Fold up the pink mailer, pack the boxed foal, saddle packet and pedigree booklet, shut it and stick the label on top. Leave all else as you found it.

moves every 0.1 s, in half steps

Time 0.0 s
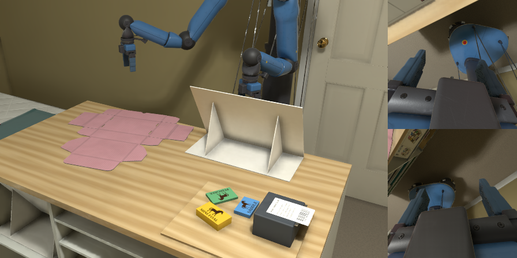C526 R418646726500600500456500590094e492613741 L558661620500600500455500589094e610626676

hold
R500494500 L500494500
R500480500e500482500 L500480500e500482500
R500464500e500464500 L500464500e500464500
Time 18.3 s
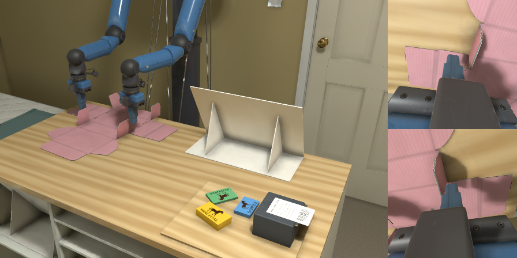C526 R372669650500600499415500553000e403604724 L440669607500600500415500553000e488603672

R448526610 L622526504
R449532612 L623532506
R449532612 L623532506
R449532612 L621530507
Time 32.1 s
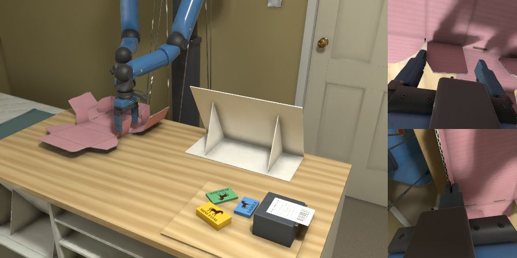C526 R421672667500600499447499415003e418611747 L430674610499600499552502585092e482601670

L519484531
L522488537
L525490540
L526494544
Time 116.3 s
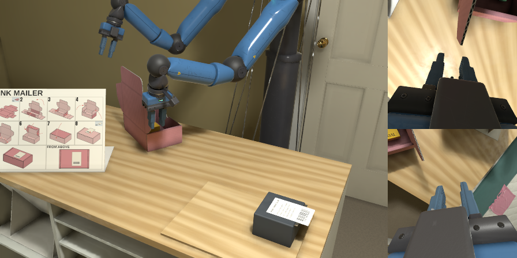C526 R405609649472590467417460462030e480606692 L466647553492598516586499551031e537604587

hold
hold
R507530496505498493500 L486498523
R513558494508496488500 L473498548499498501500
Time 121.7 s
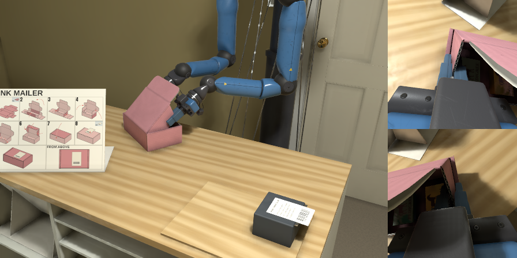C526 R446661635428555458451502587021e542630719 L473661589429555457447498585007e595630621

hold
R504496502 L501500501500500503500
R519486512
R536474522 L500500500
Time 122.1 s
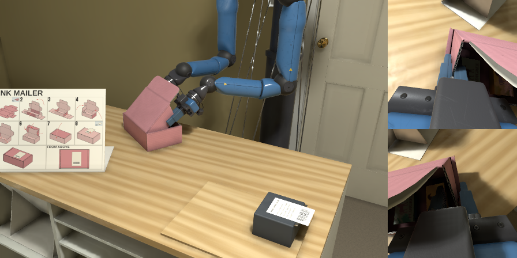C526 R447660636427555458451502587029e543630721 L473661589428554456447498585007e595630621

R542468527
R544466528499498496500
R541472531490496477500
R535478533483496454508
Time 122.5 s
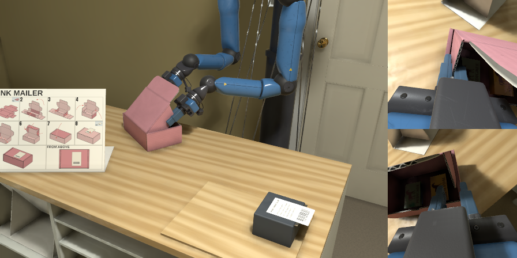C526 R457653643432559456451509587029e550629728 L473661589428554457447498585007e595630621

R519488531477494441500
R501498528475492436500
R491500529474492432500
R490500533469492420500
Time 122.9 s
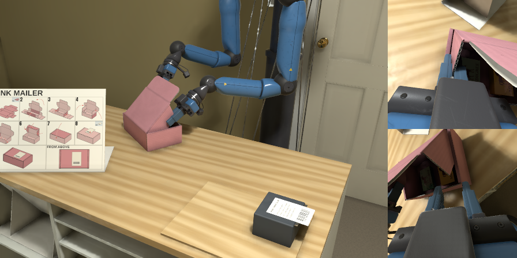C526 R459652650467573440460547579037e547630720 L473661589428555457447498585007e595630621

R488492535466490410500
R485472519463488407500
R483454496463488404500
R487442477463488404500
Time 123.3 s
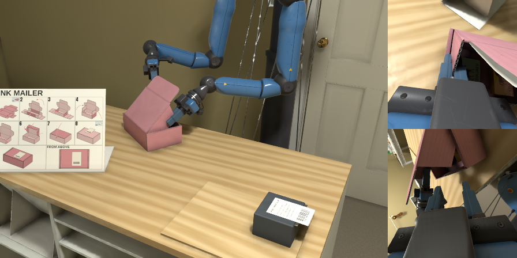C526 R457647653521556420502582558037e522629712 L473661589428555457447498585007e595630621

R492436467464488406500
R494434463464490406500
R491440465468492416500
R493464483482494452500
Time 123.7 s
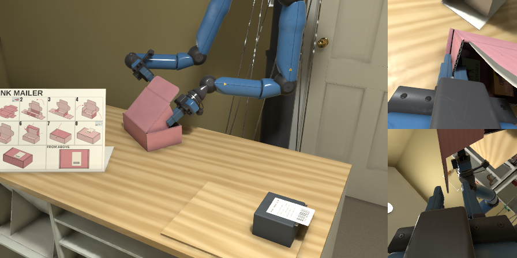C526 R455633646550506414555575537037e504624709 L473661589428555457447498585007e595630621

hold
R500498500499500499500
hold
hold
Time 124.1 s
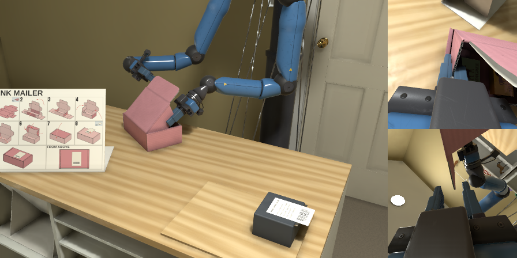C526 R454632645551500414560572536037e502623709 L473661589428555457447498585007e595630621

R522504467498500504500
R543508440497500508464
R532504458
R511500488
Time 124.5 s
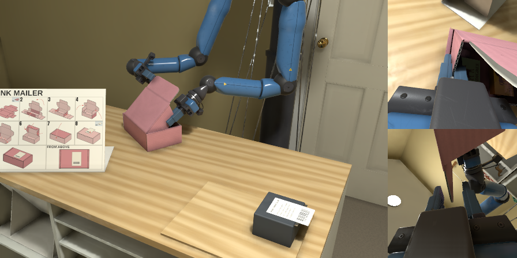C526 R460633637552500414557574535036e507625707 L473661589428555457447498585007e595630621

R500500500
hold
hold
hold
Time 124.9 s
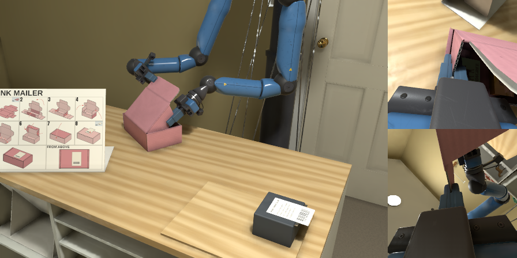C526 R460633637551500414557575534002e507625707 L473661589428555457447498585007e595630621

R500500500500500500500
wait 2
L500498500500500500522
hold
L500498500501500501500
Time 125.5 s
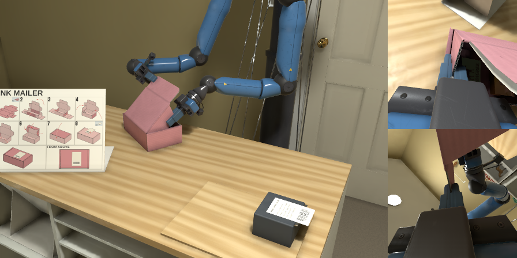C526 R460633637551500414557575534002e507625707 L473661589429555456447498585007e595630621

hold
hold
hold
L519486512
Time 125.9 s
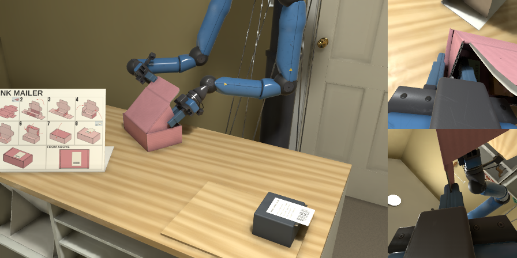C526 R460633637551500414557575534002e507625707 L473661589428554457447497585029e595630621

L555460534
L579446529
L587452495
L571470453510492499500
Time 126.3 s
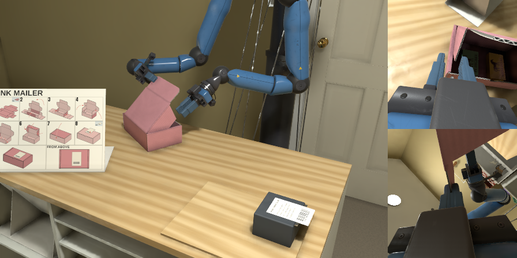C526 R460633637551500414557575534002e507625707 L489652593428555457447497585029e610628622

L543488416527478495500
L500492404542466493472
L453488411550460490500
L427486421553458490500
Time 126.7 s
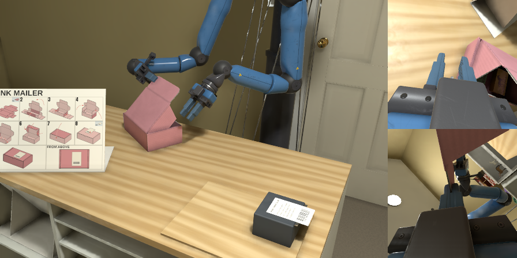C526 R460633637551500414557575534002e507625707 L489649574441570461429478567029e596630623

L419482424554458492500
L419480427556460491500
L419478427554460489500
R510514505495500510500 L421484450553458490500
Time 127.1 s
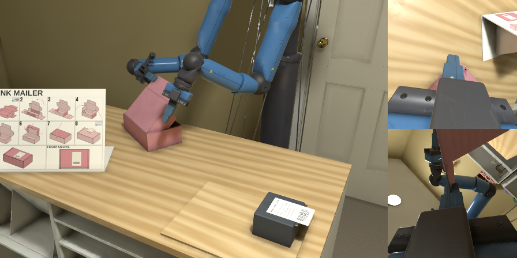C526 R460633637551500414557575534002e507625707 L471645558458588478411464528000e561624605

R523536514487500522500 L418498490554458492500
R536562522478500536500 L420516536554458492500
R538582525470500548500 L429528577554458492500
R536590522469500552500 L436536600554460492500
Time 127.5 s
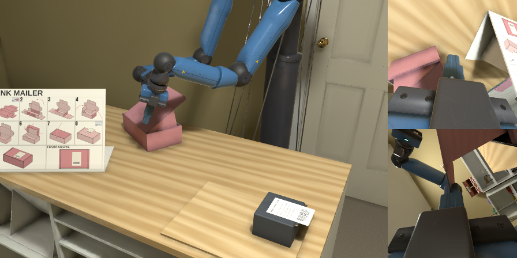C526 R467645641551500414535591520002e512627709 L454648564468595505406469483000e542612596

R526584517470500551500 L437540604554460492500
R516568509476500543500 L436540602546466494500
R507550505481500533500 L436542600531476496500
R501524501486500526500 L445554592517486498500
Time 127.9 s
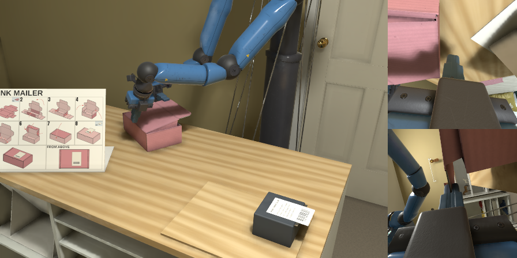C526 R471660643551499414503600501002e511626709 L440657586470591529414487452000e532605598

R499494499489500521500 L461574580
R493474495487500522500 L481568557
R489470494484502527500 L500536527
R491476492486502523500 L509510510
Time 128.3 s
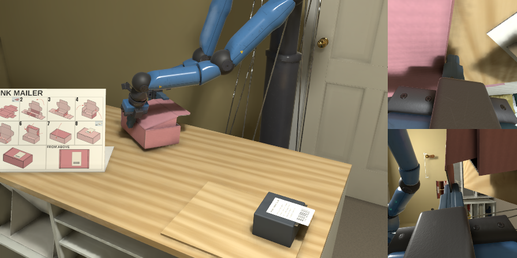C526 R470657643552500414486599492002e512626709 L434668598469590530415488449000e528603602

R493486493492502512500 L514506509
R489494491486502523500 L512508511
R478498485467504550500 L508506512
R470502478456504571500
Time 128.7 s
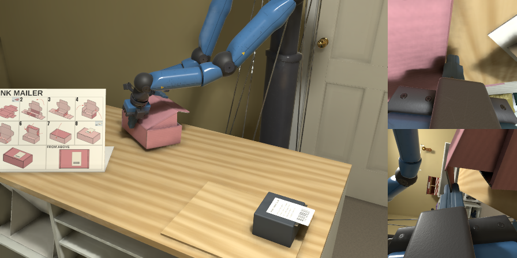C526 R468655642553499415464590477002e509626708 L435669598469590530415487449000e530604603

R463506474453506577500
R465504472458506567500
R469500477470506551500
R478498485483506532500
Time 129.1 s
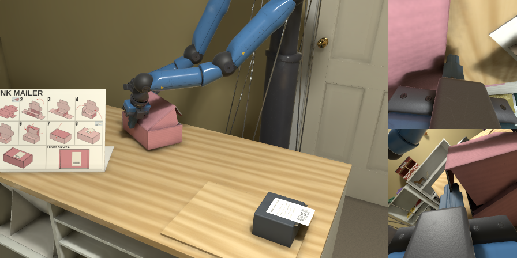C526 R461656638554499416428551454002e500622705 L435669599469590530415488449000e530605603

R489500491494506514500
R499492499512506487500
R508476503534506451500
R510462505547506426500 L504502504500500500500
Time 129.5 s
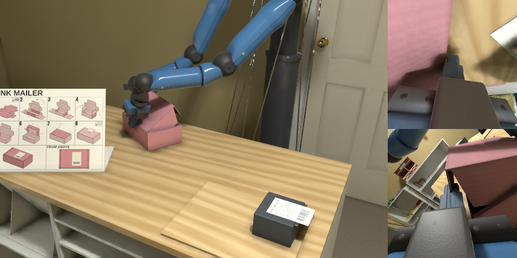C526 R461653637552500415434563460002e503623706 L436669599469590531415488449000e530605603

R507450505549502419500
R500444500547500421500
R490444495545500428500
R489454494536500444524
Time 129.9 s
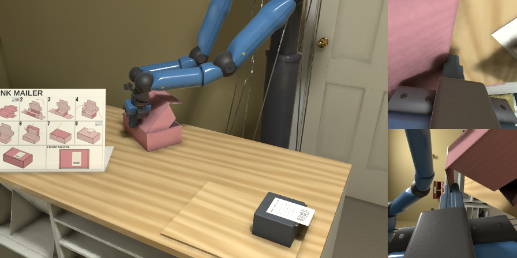C526 R461642637551500414484598491002e507625707 L436669599469590531415488449000e530605603

R493476495517500471500
hold
hold
hold
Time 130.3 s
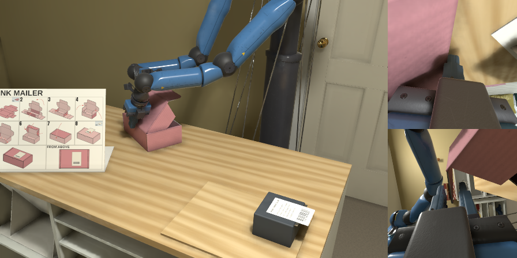C526 R460639637551500414497600498026e506625707 L436669599469590531415488449000e530605603

hold
R490500519
R465500557
R458496564502500506500
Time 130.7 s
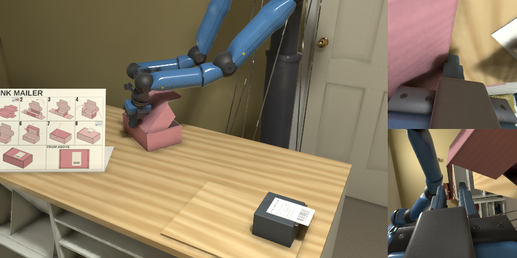C526 R457639643551500414497600498026e504624708 L436669599469590531415488449000e530605603

R476486530505502517500
R496482498509500540500
R501488489517494570500
R499490490523490592534
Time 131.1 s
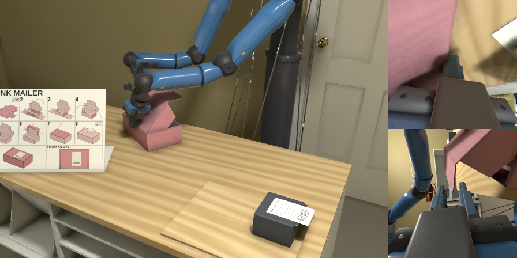C526 R454636646548523416465594506026e504624709 L436669600469590531415488449000e530605603

R496490493524486599500
R492488494524480599500
R489486497525474598500
R489486497530468597500
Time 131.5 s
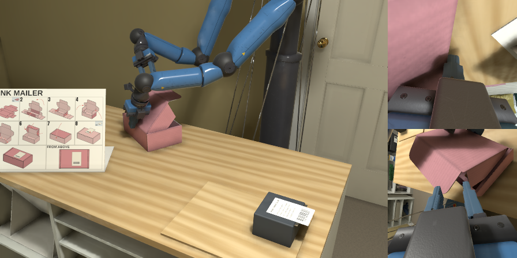C526 R452634644523568431409541510046e509625706 L436669599469590531415488449000e530605603

R488484495533464594500
R486480496539462589500
R486478499543462582500
R487476498545462575500
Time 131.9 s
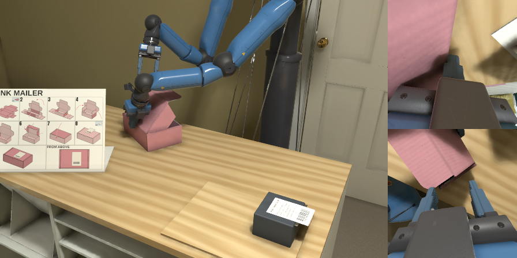C526 R449629644484589457405475483060e513626701 L436669599469590531415488449000e530605603

R487474498546464569500
R490476498537472553500
R494488500518486527500
hold
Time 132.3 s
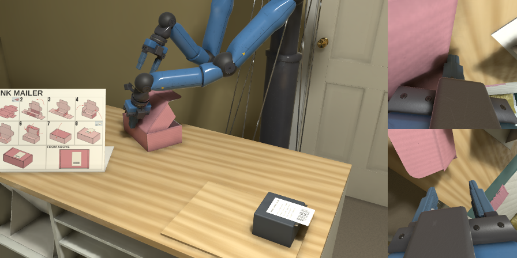C526 R447625643457587474426450455060e518627698 L436669599469590531415488449000e530605603

hold
hold
hold
R529514472503500495500
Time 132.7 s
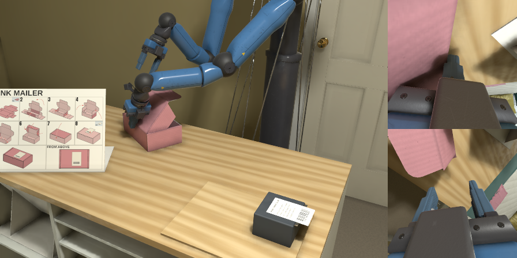C526 R447625643457586474426450455060e518627698 L436669599469590531415488449000e530605603

R553528442506500489500 L500498500500498500500
R560520426506498489500
R557508420505498490500
R554516422
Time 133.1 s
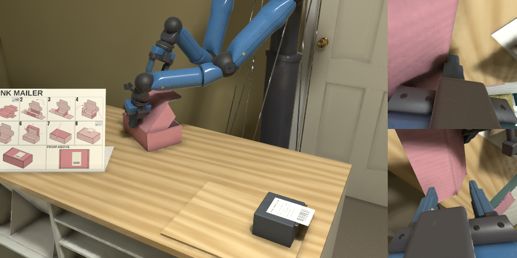C526 R459629628464591478423458453060e519625691 L436669599469590530415488448000e530605604

R548532433502500496500
R533550465
R520562496499500501500
R510564505
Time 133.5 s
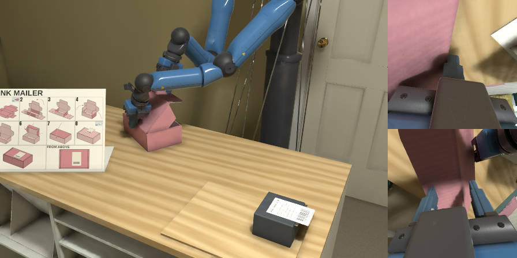C526 R466640619465591479422459452060e523626691 L436669599469590530415488448000e530605604

R500558503
R490546495499498501500
R482536489
R477524486499500501500
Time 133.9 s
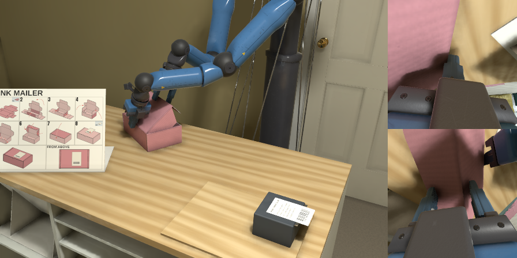C526 R465651618464591478423458452060e525627694 L436669599469590530415488448000e530605604

R475516484497500503500
R475512484
R477512486
R488516492498500504500
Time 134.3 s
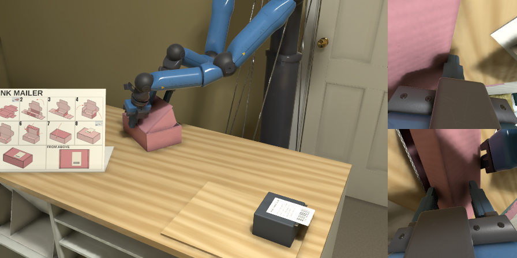C526 R460654615464590477423457452060e523626692 L436669599469590530415488448000e530605604

R500520500497500505500
R507528505497500505500
R512532508497500503518
R516524509505500490500 L501500501500500500500
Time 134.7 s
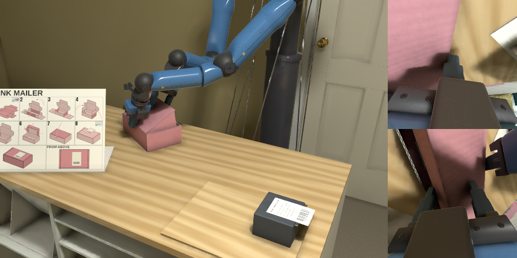C526 R461659616461589476424454453061e525628695 L436669599469590530415488448000e530605604

R520516514517500477500
R515510511520500471500
R510506505517500471500 L502494496
R507508505513500478500 L513456472
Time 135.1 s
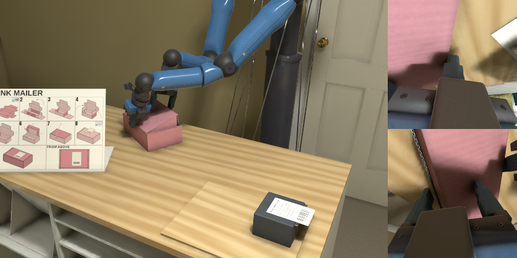C526 R464662618479597487418475449078e520625689 L436669599468590530415488448000e531606604

R507514505509500486500 L529420448
R505522503 L547422426493502504500
R503524503503500497500 L563442412484504509540
R503522503 L571456405479506513540
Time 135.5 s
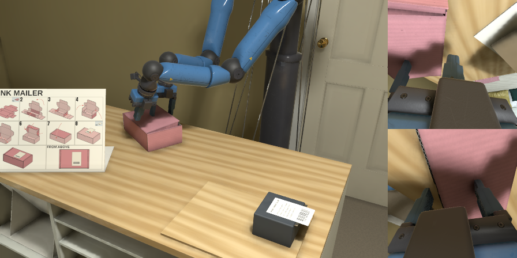C526 R465666618485598491416482448078e519624688 L446653584465590525415481450000e539611600

R501520501 L575462404478508514540
R500516500 L579474406475508514540
R499506501499500499460 L582484408474508513540
R489468502498500494460 L588490409475508514540
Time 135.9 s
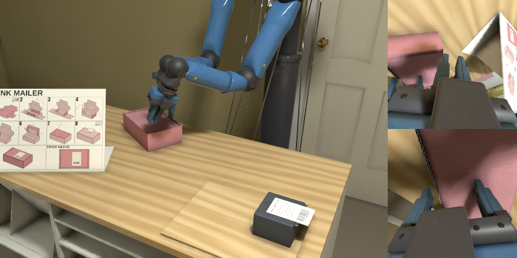C526 R466668618485598490416482448078e519625689 L463647563456589511416464460022e553619597

R473434505498500489460 L589494410474508515500
R447438510494500481500 L590496412474506515500
R426462513492500475500 L590496412474506515500
R414478515487498474460 L589496413474508513500
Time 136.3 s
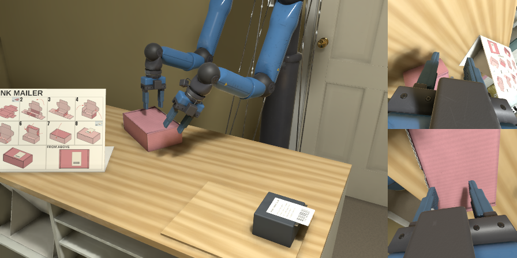C526 R455657621499599486415492449051e509620684 L483646543445584497420446474048e568624598

R410484516485498474460 L587496414474508513500
R410486516482498476462 L587494414474506515500
R416486513481498482500 L590494415474506515500
R451490508488500489500 L590494415475508514500
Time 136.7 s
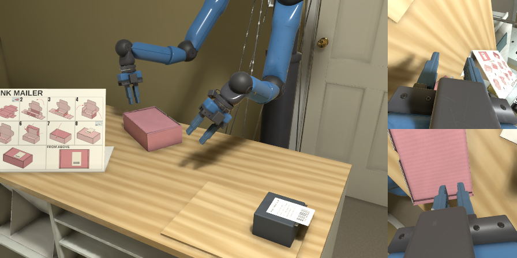C526 R435654624517595473415500447013e491611684 L502645523435575484426434490048e578627598

R486496502 L590494415475508514500
R500498500499500501500 L590494415475506514500
L590492415474506515500
L590492415474506515500
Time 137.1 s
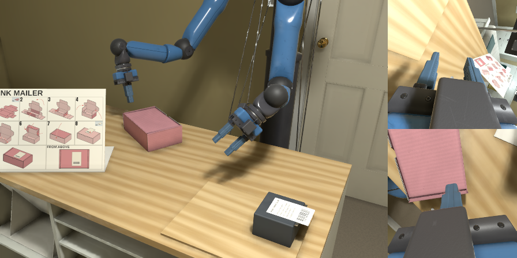C526 R433653625518594470415500448000e489610684 L522643503426562475434425508048e584626593

L589492416475506514500
L589492416474508513500
L590492417474508513500
R501500499 L591494419482504510500
